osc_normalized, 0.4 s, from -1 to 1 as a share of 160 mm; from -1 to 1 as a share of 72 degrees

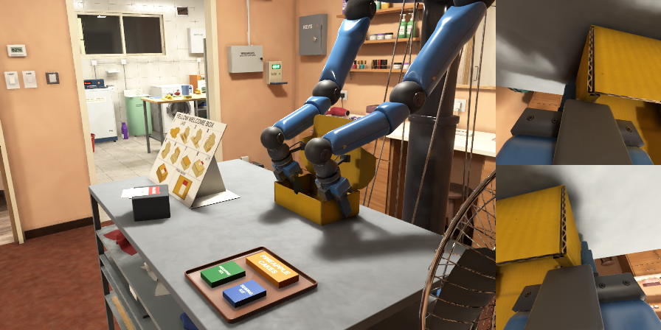R 468 -106 868, -47 1 -88, -2 -100 0, 13. L 477 119 868, -47 1 -88, -2 -100 0, 13. Base. Camera 1306 893 1316, -52 -81 -26, -84 54 -3

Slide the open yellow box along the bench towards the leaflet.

[-0.002, -0.003, 0.046, 0.000, 0.000, 0.000, 0.92, 0.001, 0.002, 0.068, 0.000, 0.000, 0.000, 0.92, 0.000, 0.000, 0.000]
